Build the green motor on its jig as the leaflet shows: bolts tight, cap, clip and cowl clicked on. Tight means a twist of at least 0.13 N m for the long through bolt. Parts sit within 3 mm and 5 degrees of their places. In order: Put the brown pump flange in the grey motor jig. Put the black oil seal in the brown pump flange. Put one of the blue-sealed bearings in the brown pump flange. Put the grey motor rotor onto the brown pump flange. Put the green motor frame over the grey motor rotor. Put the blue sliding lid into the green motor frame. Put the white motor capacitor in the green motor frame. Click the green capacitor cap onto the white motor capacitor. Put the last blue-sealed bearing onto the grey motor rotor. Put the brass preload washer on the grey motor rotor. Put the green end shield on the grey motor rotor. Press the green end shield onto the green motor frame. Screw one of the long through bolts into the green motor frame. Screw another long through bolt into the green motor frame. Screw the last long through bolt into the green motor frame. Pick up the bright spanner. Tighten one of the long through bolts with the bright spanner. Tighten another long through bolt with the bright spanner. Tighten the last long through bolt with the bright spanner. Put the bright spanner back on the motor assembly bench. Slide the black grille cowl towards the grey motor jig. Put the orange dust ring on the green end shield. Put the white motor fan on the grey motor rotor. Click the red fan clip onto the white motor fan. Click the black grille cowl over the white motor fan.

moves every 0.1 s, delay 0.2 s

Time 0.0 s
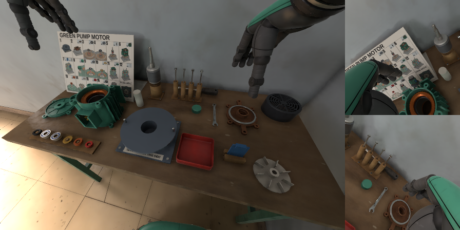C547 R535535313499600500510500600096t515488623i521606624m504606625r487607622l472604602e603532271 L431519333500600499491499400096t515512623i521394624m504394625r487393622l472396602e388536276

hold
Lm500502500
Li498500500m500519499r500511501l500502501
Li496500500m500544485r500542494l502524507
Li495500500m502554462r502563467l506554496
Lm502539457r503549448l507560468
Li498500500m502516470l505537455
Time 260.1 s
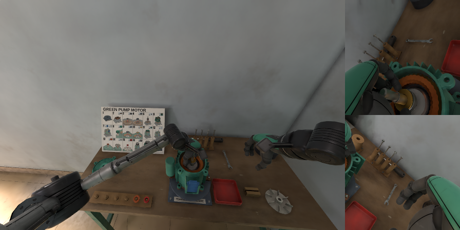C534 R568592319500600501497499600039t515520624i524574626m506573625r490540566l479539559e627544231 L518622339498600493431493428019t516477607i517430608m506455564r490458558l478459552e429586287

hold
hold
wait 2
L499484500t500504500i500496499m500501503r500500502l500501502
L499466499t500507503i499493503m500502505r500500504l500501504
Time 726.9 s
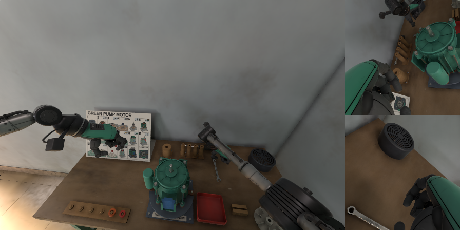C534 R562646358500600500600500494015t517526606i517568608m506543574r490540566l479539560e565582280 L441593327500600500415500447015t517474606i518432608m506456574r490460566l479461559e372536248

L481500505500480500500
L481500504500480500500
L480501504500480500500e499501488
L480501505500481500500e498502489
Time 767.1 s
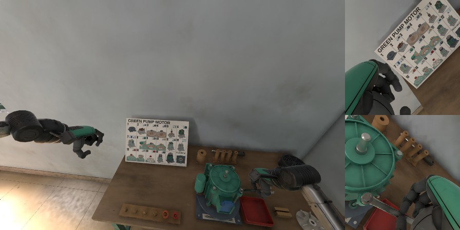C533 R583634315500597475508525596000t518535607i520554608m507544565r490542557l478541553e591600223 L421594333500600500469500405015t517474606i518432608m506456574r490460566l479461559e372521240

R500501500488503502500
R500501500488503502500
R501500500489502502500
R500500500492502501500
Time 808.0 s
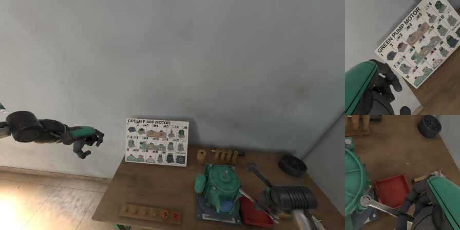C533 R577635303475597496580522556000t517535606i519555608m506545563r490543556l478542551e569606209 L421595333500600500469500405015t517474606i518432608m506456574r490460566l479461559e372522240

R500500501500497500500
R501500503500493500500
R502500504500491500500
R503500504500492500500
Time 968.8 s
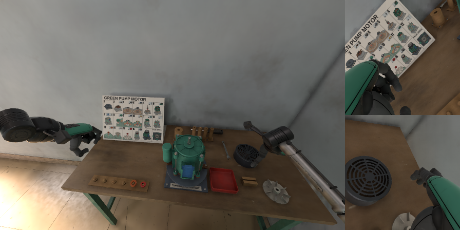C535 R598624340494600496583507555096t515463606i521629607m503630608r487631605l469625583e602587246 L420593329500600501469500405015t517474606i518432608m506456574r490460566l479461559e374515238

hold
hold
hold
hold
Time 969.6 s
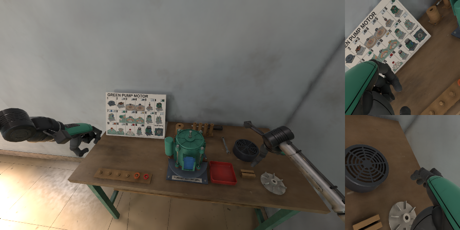C536 R599624339493600496583508555096t515463606i521629607m503630608r487631605l469625583e602587245 L420593329500600500469500405015t517474606i518432608m506456574r490460566l479461559e374515237

hold
hold
hold
Lt500503505i499495507m499500506
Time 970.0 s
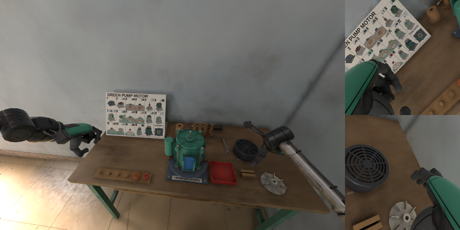C536 R598624339493600496583508555096t515463606i521629607m503630608r487631605l469625583e601587245 L420593329500600500469500405015t517474606i518432608m506456574r490460566l479461559e374515237

Lt500513514i500483515m499497523
Lt501526517i501470515m499475543
Lt499532510i506471507m500443542
Li506483501m501443524
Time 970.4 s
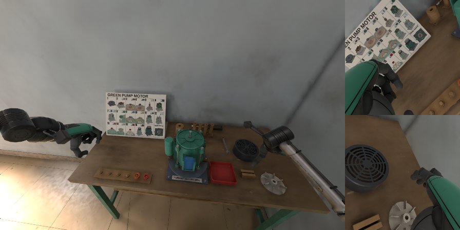C536 R598624339493600496583508555096t515463606i521629607m503630608r487631605l469625583e601587245 L420593329500600500469500405041t518488621i517412624m505452601r490460566l479461559e374515237

Lt498511499i505493499m502467505
Lt498505499m501487499
hold
hold
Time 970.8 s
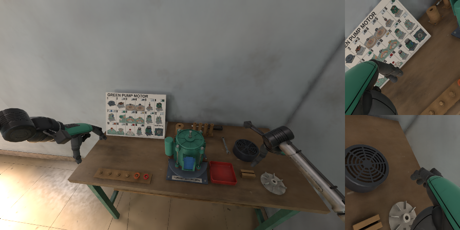C536 R598624339493600496583508555096t515463606i521629607m503630608r487631605l469625583e601587245 L420593329500600500469500405096t516510623i523395624m506398625r490460566l479461559e374515237

L501501501
L504503502500502500500
L508506504500504501500
L513509506501506501500
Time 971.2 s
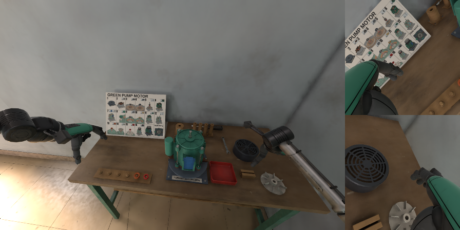C536 R598624339493600496583508555096t515463606i521629607m503630608r487631605l469625583e601587245 L421593329500600500469500405096t515512623i524394624m506394625r490460566l479461559e374515237

L518512508502507501500
L521515509502509501500
L524517511502509501500
L527518512503509501500
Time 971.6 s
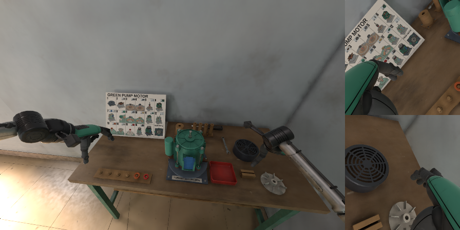C536 R598624339493600496583508555096t515463606i521629607m503630608r487631605l469625583e601587245 L426598331498600501461501408096t515512623i524394624m506394625r490460566l479461559e372521241

L529520512504509500500
L529520512504508499500e506549516
L528522512504506499500e510555513
L525523512504503499500e514559507
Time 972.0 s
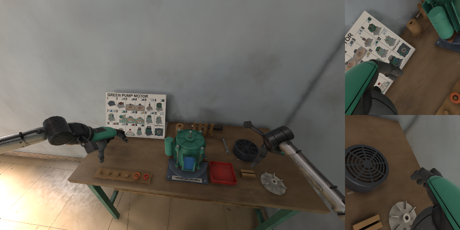C536 R598624339493600496583508555096t515463606i521629607m503630608r487631605l469625583e601587245 L439607337498600506448504415096t515512623i524394624m506394625r490460566l479461559e373543251

L523523511504501499500e518558503
L519524508503499498500e522557497
L515526506502496498500e526556493
L511527503500495499500e529552488
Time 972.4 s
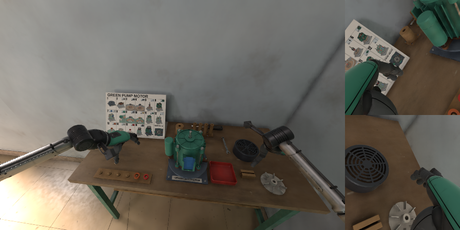C536 R598624339493600496583508555096t515463606i521629607m503630608r487631605l469625583e601587245 L447615341500600510446508417096t515512623i524394624m506394625r490460566l479461559e377560253

L507529500499494500500e531547485
L503529498498493500500e531541483
L500529495497492500500e530536482
L499527493496492500500e529530482
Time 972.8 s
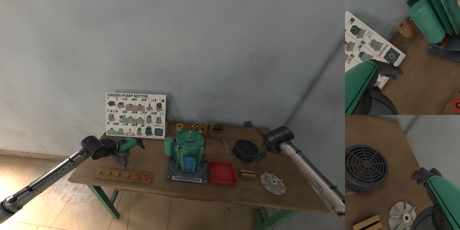C536 R598624339493600496583508555096t515463606i521629607m503630608r487631605l469625583e601587245 L451627342501600509452508413096t515512623i524394624m506394625r490460566l479461559e389582249

L498525491495493500500e526524483
L498522491496495501500e522518485
L498518492496496501500e517514488
L499511494498497501500e513509492
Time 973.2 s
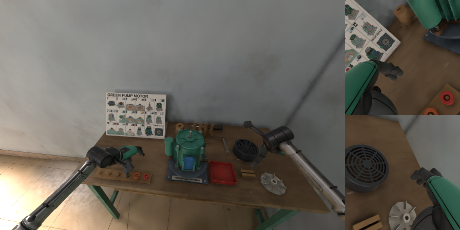C536 R598624339493600496583508555096t515463606i521629607m503630608r487631605l469625583e601587245 L451639338501600502461502408096t515512623i524394624m506394625r490460566l479461559e402596241

L499506497499498500500
hold
hold
hold
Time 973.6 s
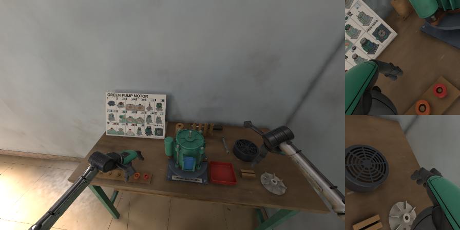C536 R598624339493600496583508555096t515463606i521629607m503630608r487631605l469625584e601587245 L450642337500600500464501407096t515512623i524394624m506394625r490460566l479461559e406598238

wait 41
L501510498499500501500t500491501i500508501m500504500
L502521497t500486501i500513501m500510500
L502527496t500484501i500515501m500513501
L502525498t500486500i500513500m500513500
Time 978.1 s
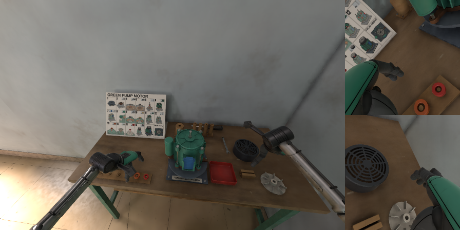C536 R598624339493600496583508555096t515463606i521629607m503630608r487631605l470624584e601587245 L451644336500600500464499407094t515507624i524400625m506397625r490460566l479461559e406598238

L501521499t500486500i500512500m500512500
L500517500t500488500i500512500m500512500
L500510500t500495500i500505500m500512500
Lt500497500i500504500m500505500
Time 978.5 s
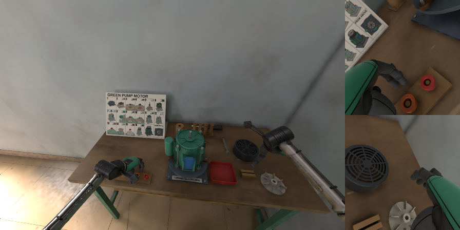C536 R598624339493600496583508555096t515463606i521629607m503630608r487631605l470624584e601587245 L451655335499600499464499407054t515486624i524419625m506415625r490460566l479461559e408600237

Lt500502500i500501500
Lt501493499i500505499m500503499r500500499l500500499
Lt500499500i500501500m500502500r499500500l500501500
Lt500496500i500504500m500505500r499500500
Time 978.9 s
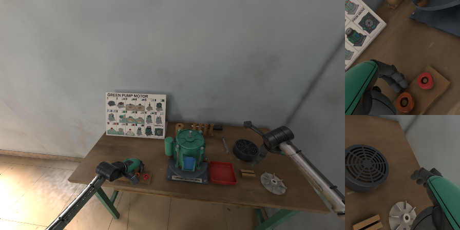C536 R598624339493600496583508555096t515463606i521629607m503630608r487631605l470624584e601587245 L451656336500600500464499407046t515484624i524424625m506421625r490460566l479460559e409600237

Lt500502501i500504501m500504501l500500501
Lm500505500
Li500499500m500505500r501500500
Lm500505500
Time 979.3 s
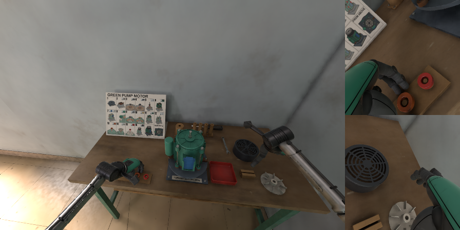C536 R598624339493600496583508555096t515463606i521629607m503630608r487631605l470624584e601587245 L451656336500600500464499407041t515483625i524426626m506428625r489460566l479461560e409600237

Lt500497499i500504499m500501499
Lt500492499i500507499m500503499r500500498l500500499
Lt500492499r500500497l500500497
hold
Lt500495499i499505499m500503499r500500497l501500497
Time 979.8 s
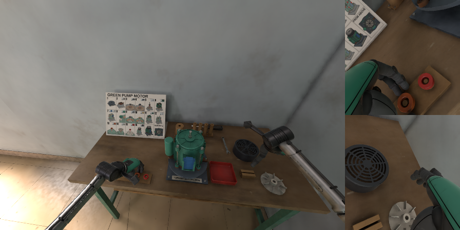C536 R598624339493600496583508555096t515463606i521629607m503630608r487631605l470624584e601587245 L451656336500600500464500407032t515477624i524430625m506431625r490460565l479461558e409600237

Lt500494499i499504499m500504499r500500497l501499498
L500500500t501493499i500504500m500504499r500500497l501499498
Lt500495499i500503500m500502500r500500497l500500498
Ll500500498
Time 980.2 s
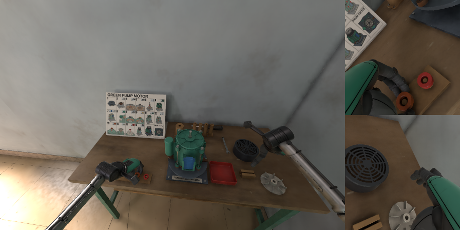C536 R598624339493600496583508555096t515463606i521629607m503630608r487631605l470624584e601587245 L451656335499600499464499407026t515474623i523434624m506434624r490460561l479460556e409600237

Lt500494499i499504499m500503500r500499497l500500498
Ll500499498
Lt501494499
Lt501493499m500503499r499499499l500499499
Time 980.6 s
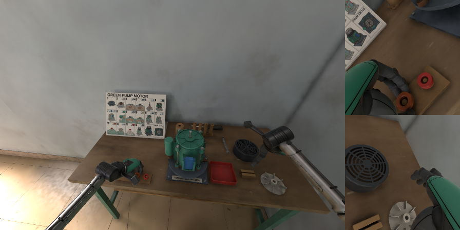C536 R598624339493600496583508555096t515463606i521629607m503630608r487631605l470624584e601587245 L451656335499600500464499407024t515474624i523435625m506435625r491459557l479459552e408600237

Li500504499r499499499l500499499
hold
hold
Li499505500m500504499r500499499
hold
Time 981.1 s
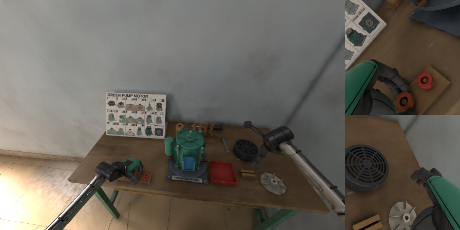C536 R598624339493600496583508555096t515463606i521629607m503630608r487631605l470624584e601587245 L451656335499600499464499407024t515474624i524435625m506435625r490458556l478458551e409600237

hold
Lt501491498i500505499
Lt501492499i500504499
hold
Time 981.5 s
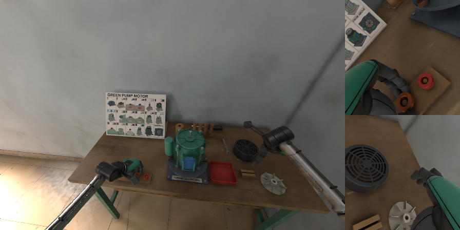C536 R598624339493600496583508555096t515463606i521629607m503630608r487631605l470624584e601587245 L451655335500600500464499407024t515474624i523436626m506435625r490457556l478458551e408600237

Lt501490498i499505498
L500499500t502488497i499506498m500505498
L500490500
L500478500t501489498
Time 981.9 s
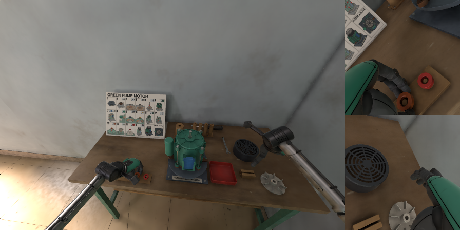C536 R598624339493600496583508555096t515463606i521629607m503630608r487631605l470624584e601587245 L451655335499600499464499407023t515474624i524435625m507435625r490457556l478458551e408600237

L500462500t501491498m499504499r500499500
L500451499
L499443500m500505499
L499441500t501489498
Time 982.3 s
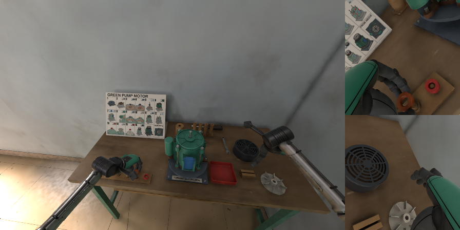C536 R598624339493600496583508555096t515463606i521629607m503630608r487631605l470624584e601587245 L451642335499600500464500407023t515474624i524435625m506435625r490457556l478458551e406598238

L500440500t501488497i499507498m500506498
L500440499t501487497
L500440500
L501440500
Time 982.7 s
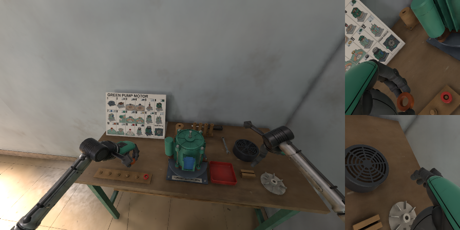C536 R598624339493600496583508555096t515463606i521629607m503630608r487631605l470624584e601587245 L451618335499600500464500407023t515474624i524436625m506436625r490457556l478458551e402595244

L508441502e504493536
L517445504500501500500e511493543
L532457508500502500500
L545470512499502500500t502489497m500505498
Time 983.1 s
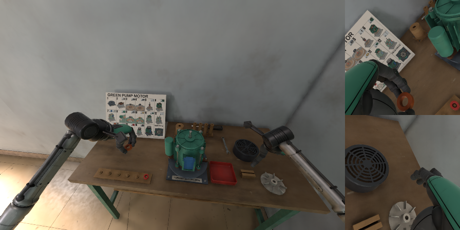C536 R598624339494600496583508555096t515463606i521629607m503630608r487631605l470624584e602587245 L454595336500600500464500407023t515474624i524436625m506436625r490457556l478458551e403592257

L554481515499502500500t502490498i499506499
L556488516500502500500t501491498i499505499m500504499
L557491515501502499500t501489498i499506499
L557492514501502499500t501488497i499507498m500505498
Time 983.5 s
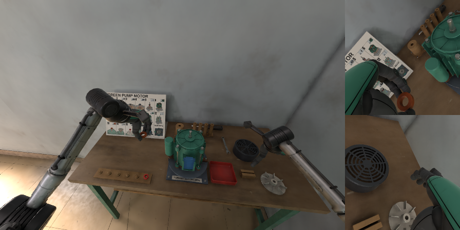C536 R598624339494600496583508555096t515463606i521629607m503630608r487631605l470624584e601587245 L474586342499600499462499408023t516474624i524436626m506436625r490457556l478458551e415589276

L557492515500502499500t501487497m500506498
L557492515500503500500i499508498
L557492515e538483523
L555493514501502499500i499507498e528476524
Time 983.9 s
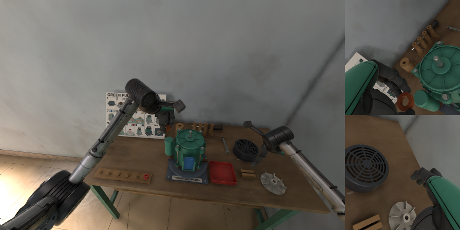C536 R598624339494600496583508555096t515463606i521629607m503630608r487631605l470624584e601587245 L494584348499600499459499409023t516474624i524436626m507436625r490457556l478458551e428586285

L546501512501502499500e514475521
L534510509e505480515
L519518506e499492505
L507521503
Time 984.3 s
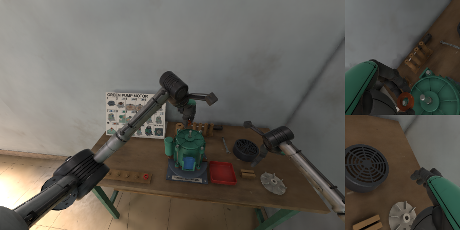C536 R598624339493600496583508555096t515463606i521629607m503630608r487631605l470624584e601587245 L515583353498600499457499410023t516474624i524436626m507436625r490457556l478458551e440575296

L500517501
Lt501491498i499505498m499504498
hold
hold
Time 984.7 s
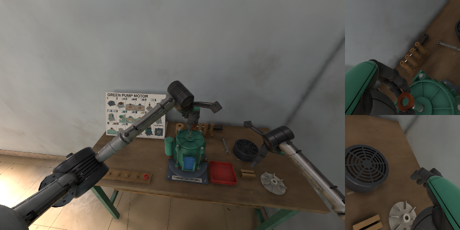C536 R598624339493600496583508555096t515463606i521629607m503630608r487631605l470624584e602587245 L517589354499600500457499410023t516474624i524436625m506436625r490457556l478458551e439576296

hold
L500501499
L500503499
L499505499
L499506499
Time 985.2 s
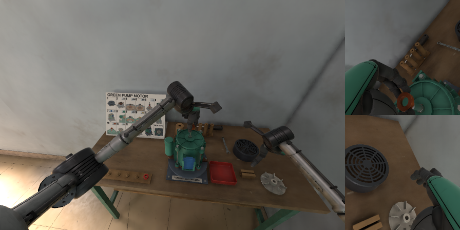C536 R598624339493600496583508555096t515463606i521629607m503630608r487631605l470624584e601587245 L517590354499600500456499410023t516474624i524436625m506436625r490457556l478458551e439576295

L500506499
L500505499
L500505499
L499506499
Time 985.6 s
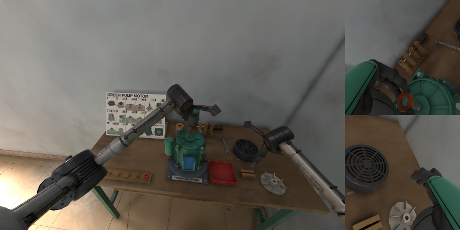C536 R598624339493600496583508555096t515463606i521629607m503630608r487631605l470624584e601587245 L517592354499600500456499410023t516474624i524436625m506436625r490457556l478458551e439578295

L499506499
L499506499
L500506499
L500506500
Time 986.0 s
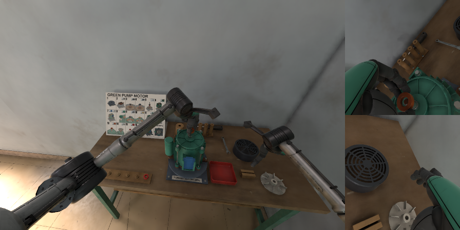C536 R598624339493600496583508555096t515463606i521629607m503630608r487631605l470624584e601587245 L517594353499600500456499410023t516474624i524436625m506436625r490457556l478458551e438578294

L500507500
L500506500t500493498i499505499
L500506500t499501500i500500501m500500501
L500506500t499505502i501496502m501497502r500502506l501502505
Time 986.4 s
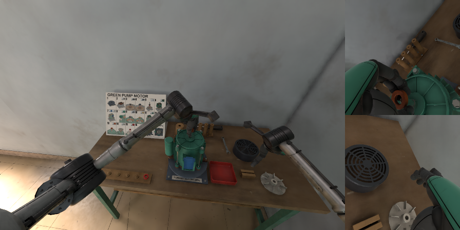C536 R598624339493600496583508555096t515463606i521629607m503630608r487631605l470624584e601587245 L517597353499600500456499410011t516466623i523440624m506439623r490457556l478458551e438580293

L500506500t499501502i501501501m501502502r500503510l501503509
L500505500t500498501i500504500
Lt500495500i500505500m500505500
Lt500495500i500505500m500506500
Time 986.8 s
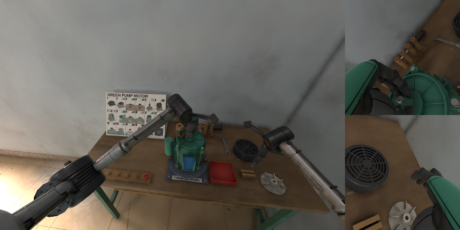C536 R598624339493600496583508555096t515463606i521629607m503630608r487631605l470624584e601587245 L517599353499600500456499410014t515469624i524440625m507439626r490460564l479461558e437580292

Lt500496500i500505500m500506499
Lt500501500i500505500m500501499
Lt500497499i500501499m499503498
L500500499t500492498i499502499m499505498r500500499l500499498
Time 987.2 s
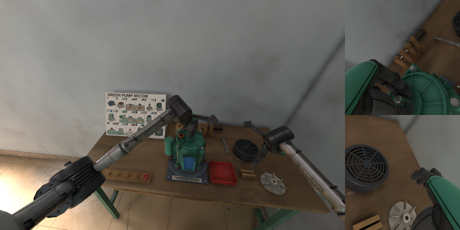C536 R598624339493600496583508555096t515463606i521629607m503630608r487631605l470624584e601587245 L517600353499600500456499410005t515465625i524446626m507443626r490460566l479461560e437581292

Li499501499r500500497l501500497
Lt500494498l501500497
Lr500500497l500500497
Lt500496499r500500497
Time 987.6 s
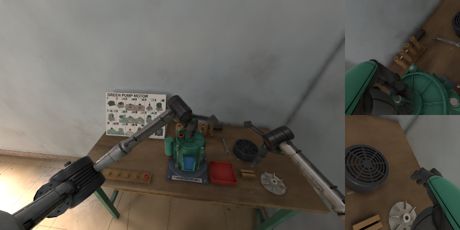C536 R598624339493600496583508555096t515463606i521629607m503630608r487631605l470624584e601587245 L517600353499600500456499410004t515464624i524446625m506443626r490460563l479461557e437581292

Li500501500l500499498
Lr500499498
hold
hold
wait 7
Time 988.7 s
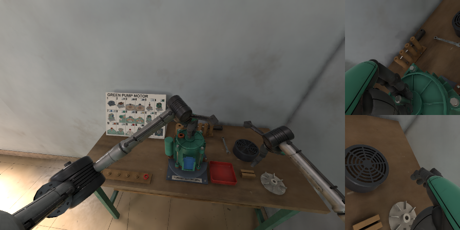C536 R598624339493600496583508555096t515463606i521629607m503630608r487631605l470624584e601587245 L517600353499600500456499410004t515464625i524446625m506443626r490459560l479460554e437581292

hold
hold
hold
hold
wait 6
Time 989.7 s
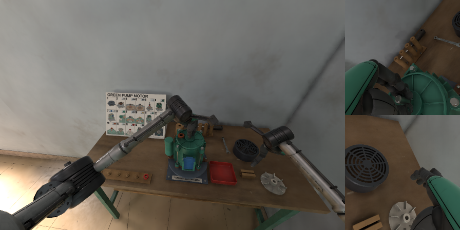C536 R598624339493600496583508555096t515463606i521629607m503630608r487631605l470624584e601587245 L517600353499600500456499410004t515464625i524446625m506443626r490459560l479460554e437581292

hold
hold
hold
hold
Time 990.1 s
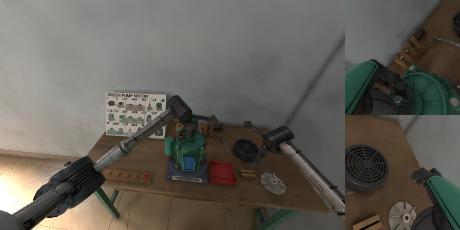C536 R598624339493600496583508555096t515463606i521629607m503630608r487631605l470624584e601587245 L517600353499600500456499410004t515464625i524446625m506443626r490459560l479460554e437581292

hold
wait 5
Lt500498499m500503499
Lt500499500i500501500m500501500
Lt500501500i500499500m500499500
